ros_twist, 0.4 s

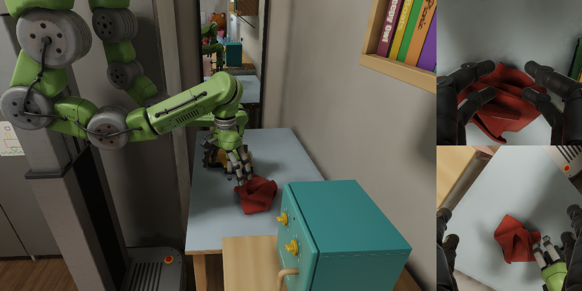R 440 -151 1000, 1 0 -100, -69 73 0, 126, tips 18 -74 147, 18 74 147, -18 74 147, -18 -74 147. L 485 53 841, -1 1 -100, 9 100 0, 32, tips 18 25 147, 18 -24 146, -18 -24 146, -18 24 146. Base. Camera 401 -803 1444, 2 88 -48, 100 -4 -2

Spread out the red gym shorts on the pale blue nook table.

right_twist: {linear: {x: 0.000, y: 0.000, z: 0.000}, angular: {x: 0.00, y: 0.00, z: 0.00}}
right_gripper: {position: 0.126}
right_thumb: {thumb_x: 0.000, thumb_y: 0.000, thumb_z: 0.000}
right_index: {index_x: 0.000, index_y: 0.000, index_z: 0.000}
right_middle: {middle_x: 0.000, middle_y: 0.000, middle_z: 0.000}
right_ring: {ring_x: 0.000, ring_y: 0.000, ring_z: 0.000}
left_twist: {linear: {x: 0.007, y: 0.005, z: -0.038}, angular: {x: 0.00, y: -0.01, z: -0.62}}
left_gripper: {position: 0.033}
left_thumb: {thumb_x: 0.000, thumb_y: 0.000, thumb_z: 0.000}
left_index: {index_x: 0.000, index_y: 0.000, index_z: 0.000}
left_middle: {middle_x: 0.000, middle_y: 0.000, middle_z: 0.000}
left_ring: {ring_x: 0.000, ring_y: 0.000, ring_z: 0.000}
cmd_vel: {linear: {x: 0.000, y: 0.000}, angular: {z: 0.000}}
